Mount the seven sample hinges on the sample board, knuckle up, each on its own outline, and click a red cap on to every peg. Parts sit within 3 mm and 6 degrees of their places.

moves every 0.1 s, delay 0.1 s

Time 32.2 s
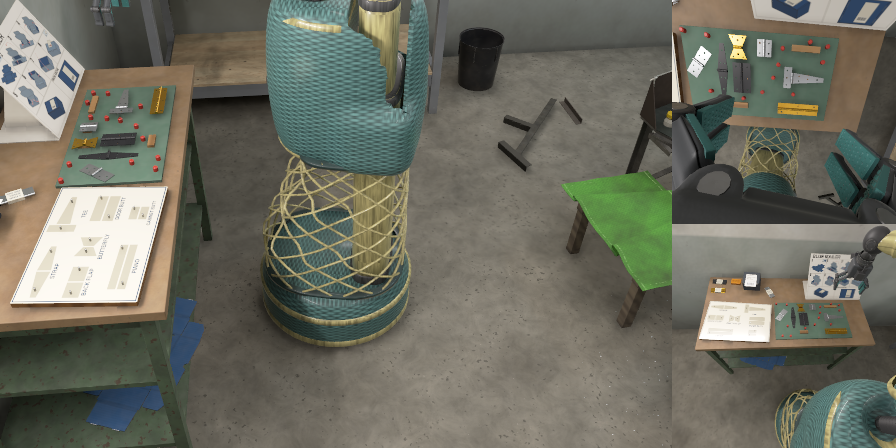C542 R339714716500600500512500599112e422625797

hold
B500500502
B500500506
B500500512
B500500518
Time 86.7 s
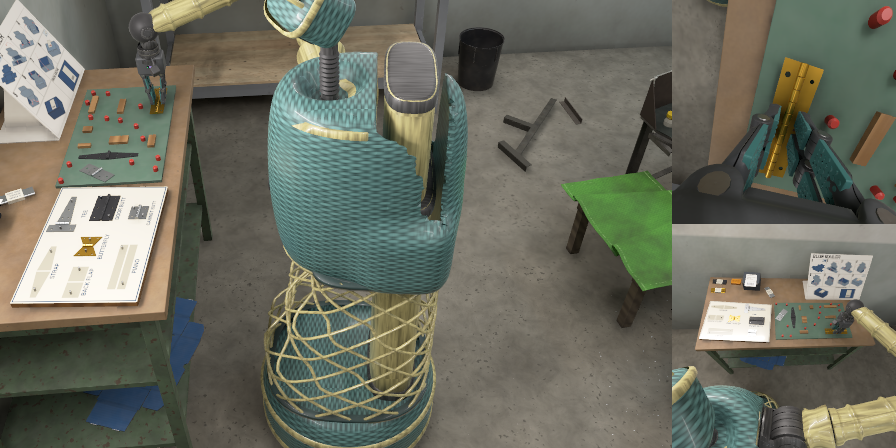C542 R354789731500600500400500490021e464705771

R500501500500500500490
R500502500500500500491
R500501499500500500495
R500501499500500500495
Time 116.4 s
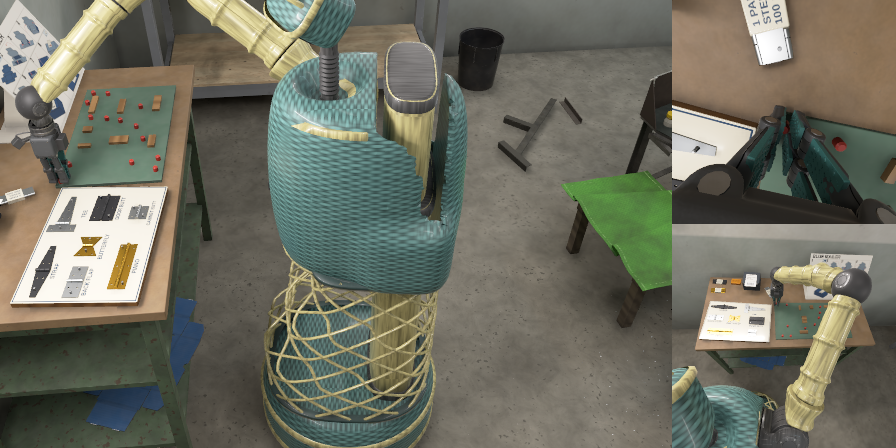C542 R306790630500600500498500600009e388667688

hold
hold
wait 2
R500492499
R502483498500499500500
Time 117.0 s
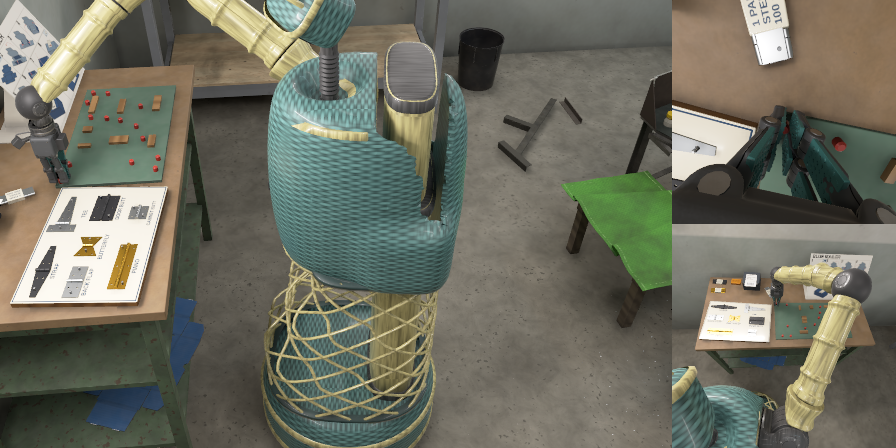C542 R306789630500600500498500600008e388667688

R511477494500493500500
R521477488500487500500e513487508
R530483481500482500500e513488508
R536492477500480499500e510490505
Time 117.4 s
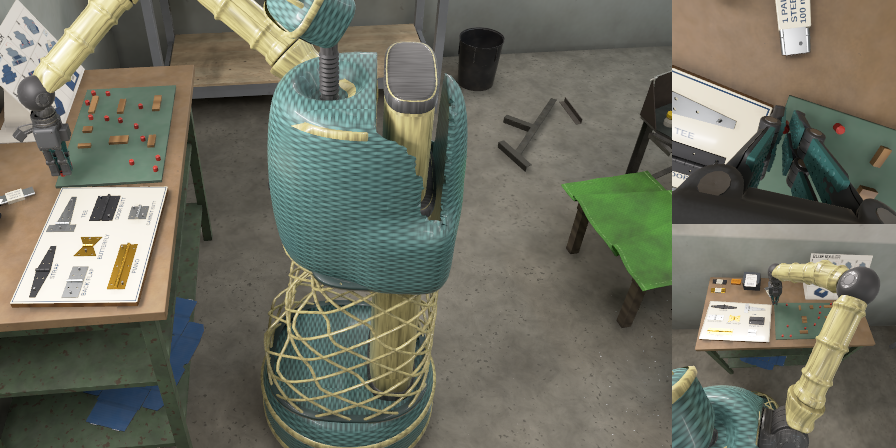C542 R312780626499600500484500599008e392662690

R537497477500481499500e508491502
R534499479500482499500e506493502
R531500481500484499500e504496501
R527501483500486500500
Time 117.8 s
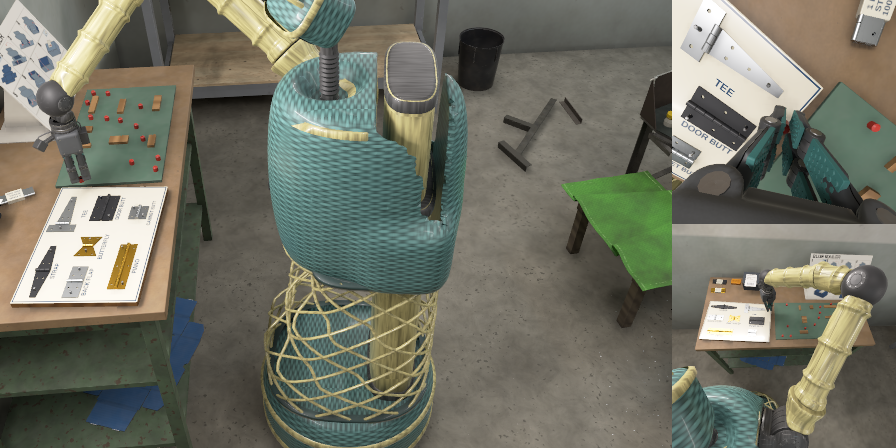C542 R327779617500600500457499590008e396658691

R524502485499488500500
R520502487499490499500
R515505491500492499500
R510507494500495500500
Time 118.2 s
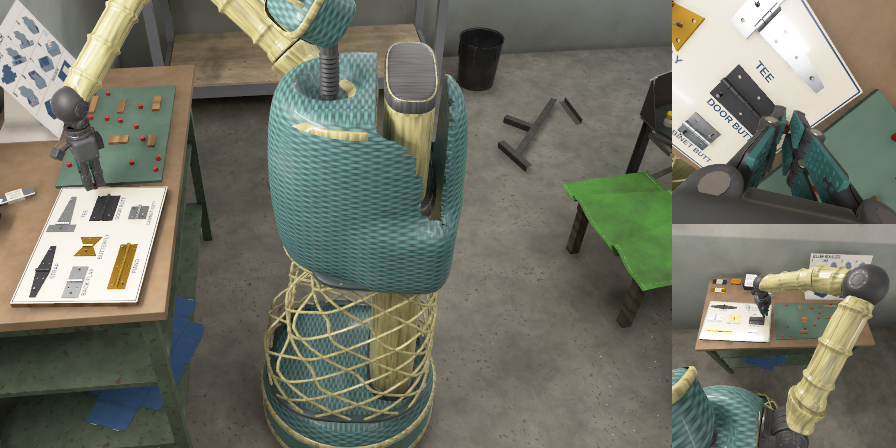C542 R337780611500600500442500581008e398656690

R506507496
R502506499
R500504500
hold
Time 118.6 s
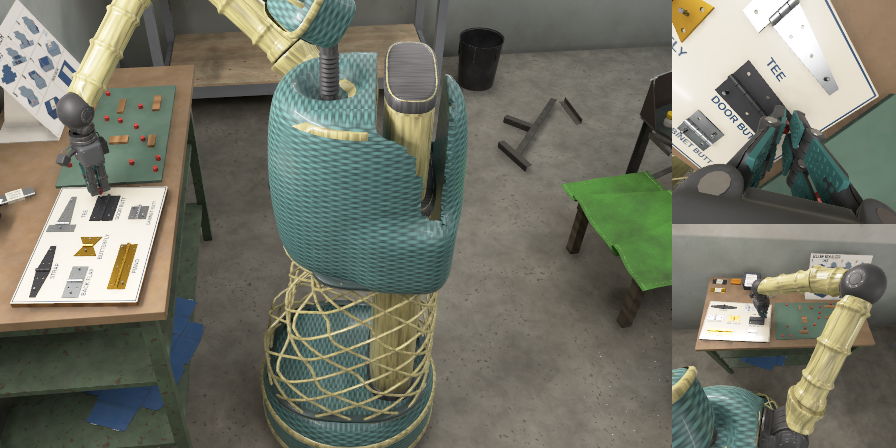C542 R339783610500600500439500580008e397656689

R500500500
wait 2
R500502500
R500505499e497505501
R500507499
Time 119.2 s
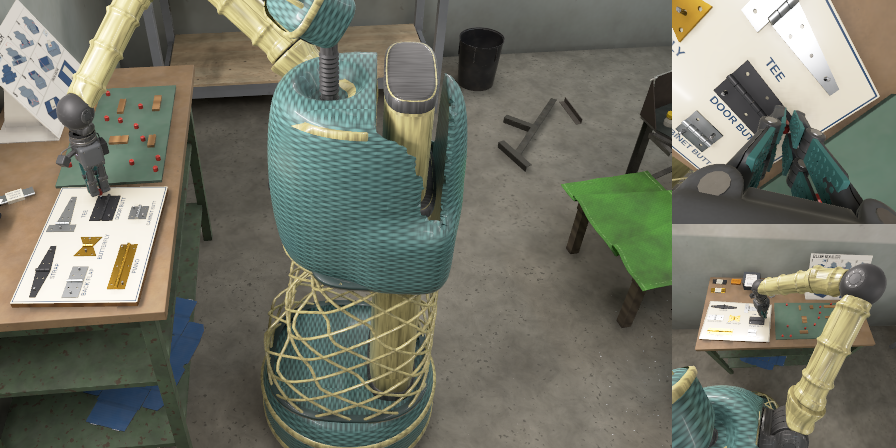C542 R339783610500600500440500580008e396656689

R500507500
hold
hold
R500498500
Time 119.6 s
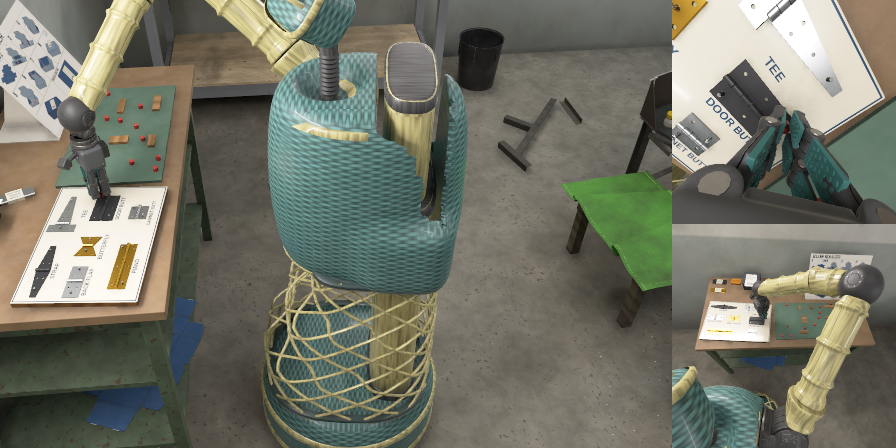C542 R339785610500600500439500580008e395658689

R500493500
hold
hold
R500504499
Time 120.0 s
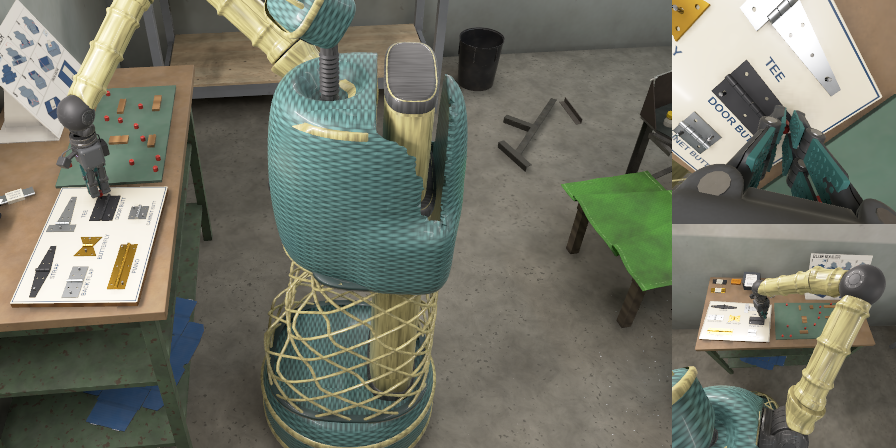C542 R339784610500600500440500580008e396657689

R500506500
R500504500
hold
hold
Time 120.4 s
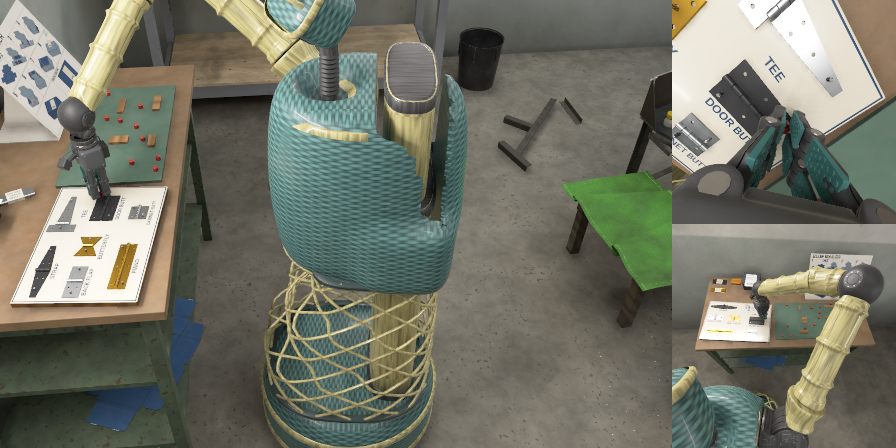C542 R339786610500600500440500580008e395658689

hold
R500504500
R500509500
R500511499
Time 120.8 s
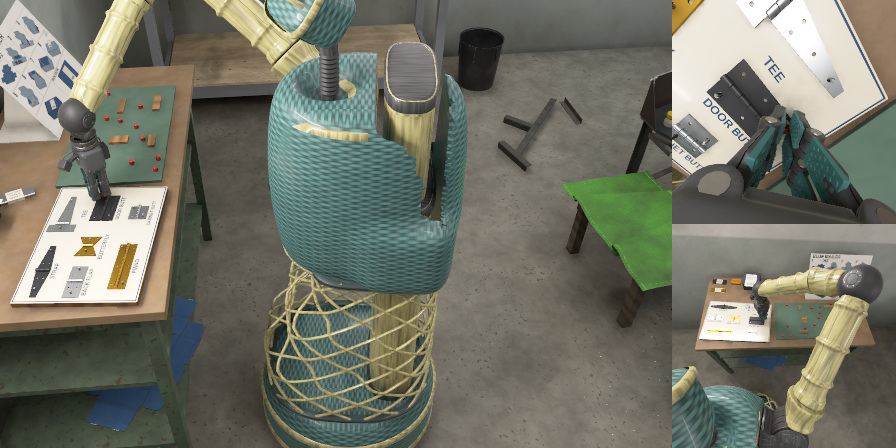C542 R339787610500600500440500580008e395658689

R500512499
R500514499
R500513500
R500509500e496506502
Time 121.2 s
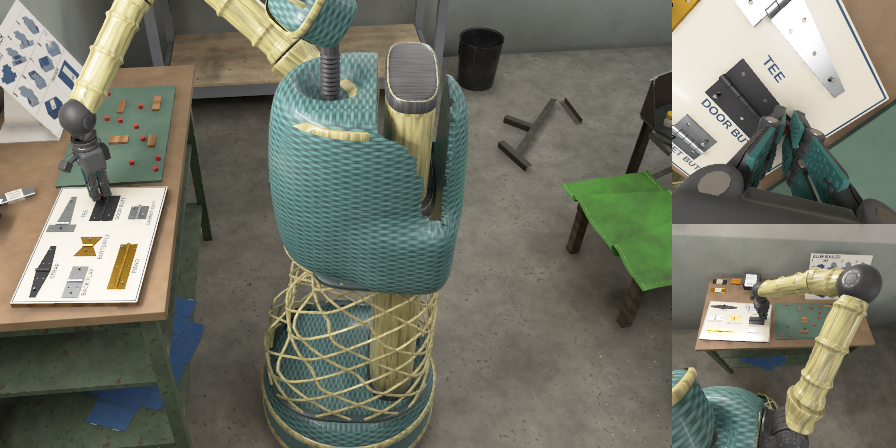C542 R339787610499600500440499580008e395658688

R500503500e498504503
R500500499
R500498499
R500497499
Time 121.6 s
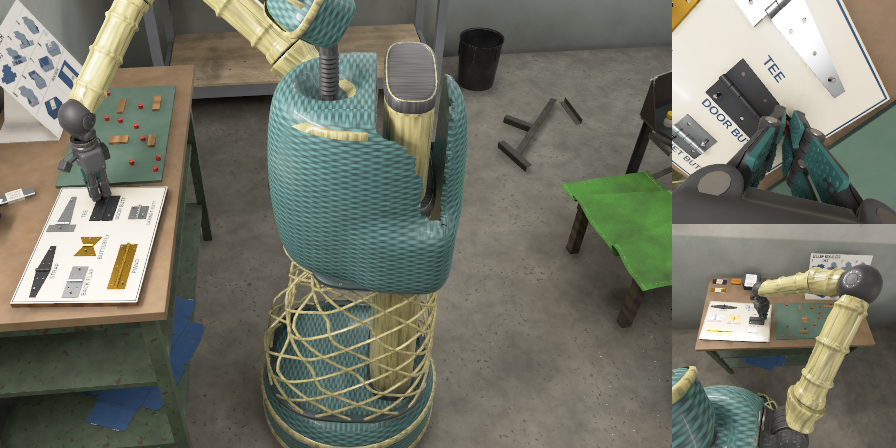C542 R339787610500600500439500580008e395659689

hold
hold
R500496499500500500512
hold
hold
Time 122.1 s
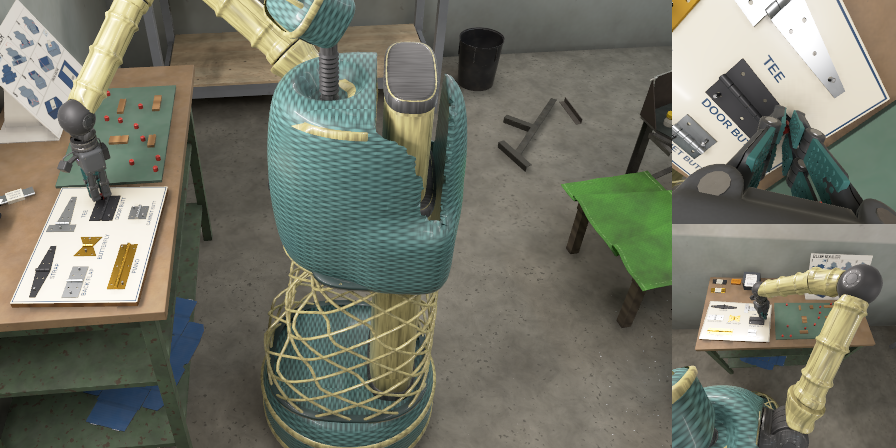C542 R339787610500600500439500580009e395658688

hold
hold
hold
hold
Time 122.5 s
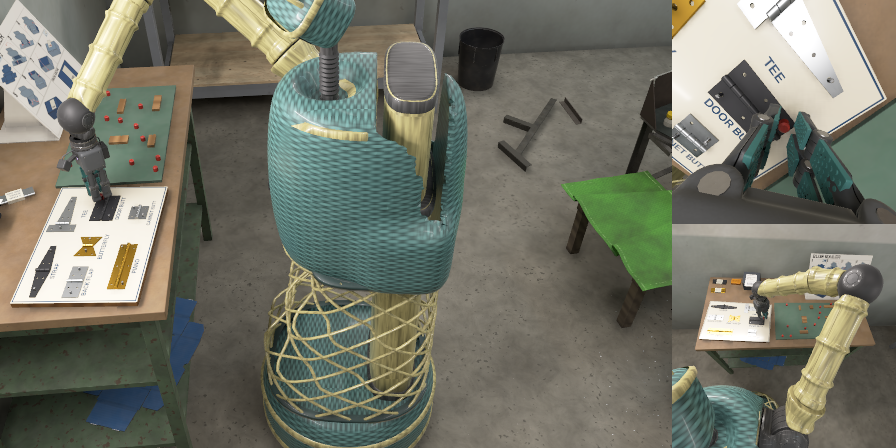C542 R339786609500600500439500580020e395658689

R501492501500500500504
R502485504
R505483517
R508486531e519495530
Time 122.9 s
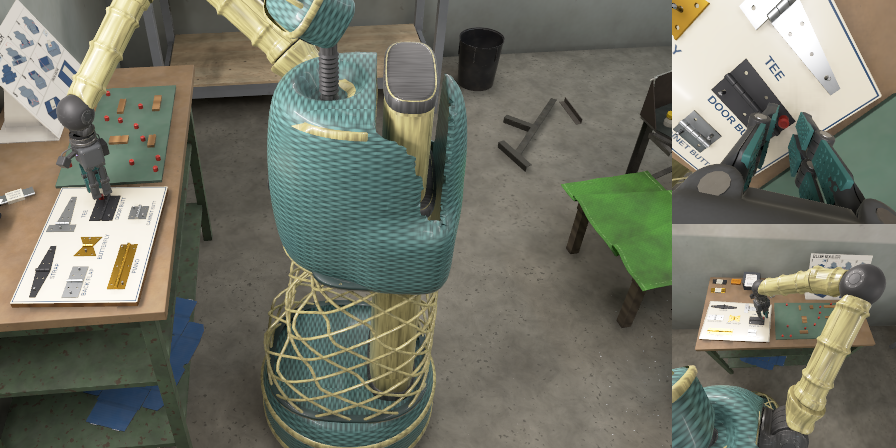C542 R339783610500600500440500580024e397656690

R511492541e522499537
R512497544e523500537
R512499541e522501534
R510499538e521502530
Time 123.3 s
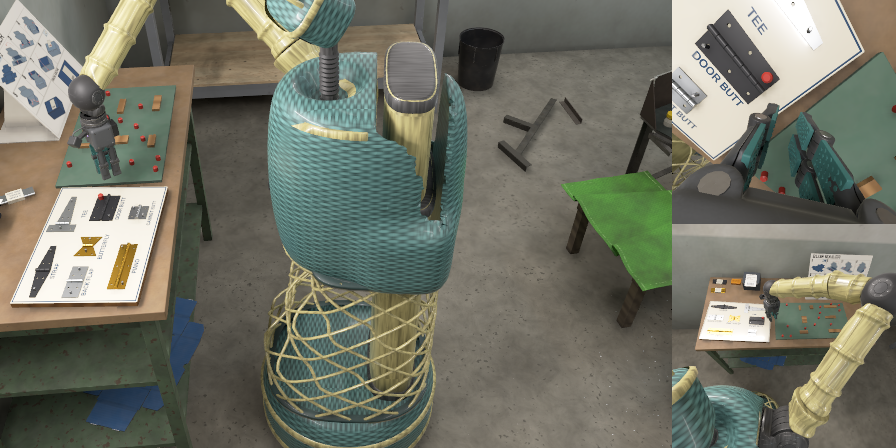C542 R344779627500600500439500580024e406655705

R509501535e519503527
R508500531
R507500526
R506501522
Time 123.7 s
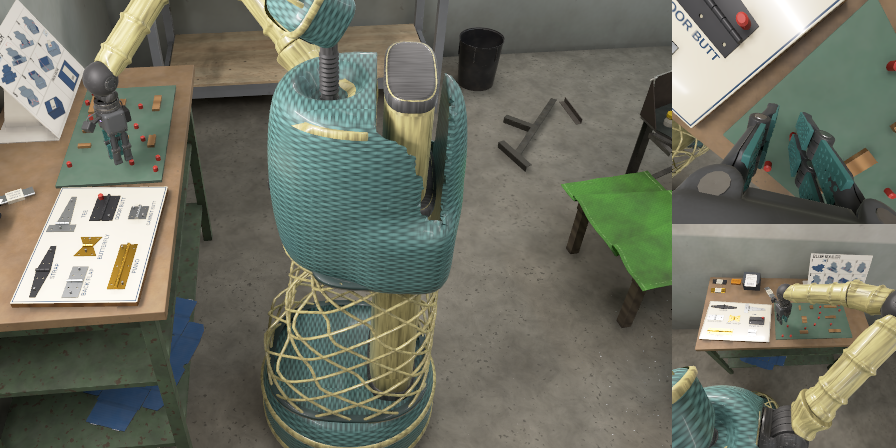C542 R348779642500600500439500580024e415656717

R505504518
R504505512
R502506506e501505506
R500506502
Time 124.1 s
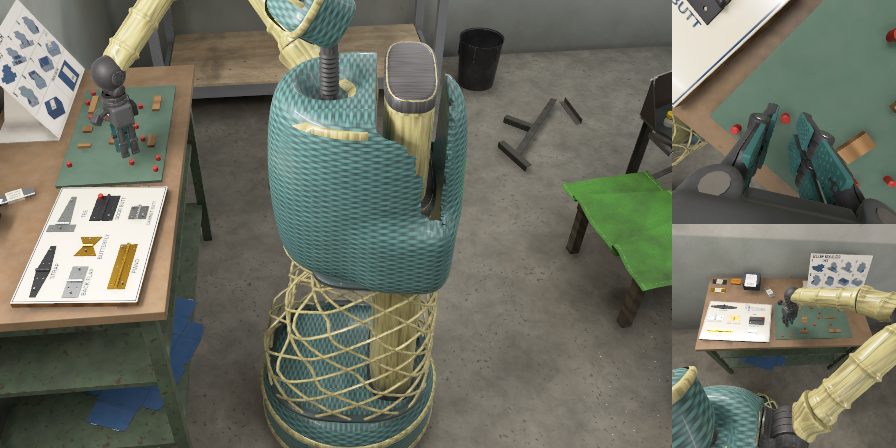C542 R350781650500600500439500580024e419657723

R500504500
hold
hold
hold
